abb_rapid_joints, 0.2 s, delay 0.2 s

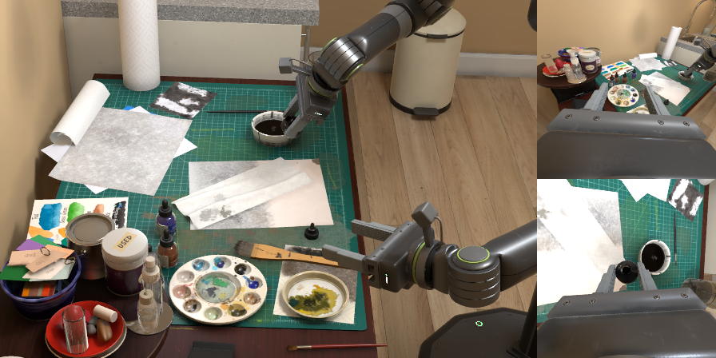R joints -18 36 110 5 -85 -135, 307 -514 116, 12 -47 -87, -61 -73 32, 38. L joints 41 -6 48 76 -69 91, 634 -92 258, 13 -96 -23, -99 -13 -1, 65. Torso joints 845. Camera 1443 523 1118, -58 -56 -60, -71 70 4
T_ROB_R: MoveAbsJ [-18.4,36.0,110.1,5.5,-85.5,-135.2], vmax, fine, tool0;
T_ROB_R: g_MoveTo 38.1;
T_ROB_L: MoveAbsJ [41.1,-5.6,47.7,76.0,-69.2,91.4], vmax, fine, tool0;
T_ROB_L: g_MoveTo 65.4;
Set_torso [844.8];

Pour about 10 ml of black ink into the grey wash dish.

T_ROB_R: MoveAbsJ [-12.0,19.4,112.0,-6.1,-81.6,-145.8], vmax, fine, tool0;
T_ROB_R: g_MoveTo 28.3;
T_ROB_L: MoveAbsJ [41.0,-5.7,47.9,75.8,-69.2,91.5], vmax, fine, tool0;
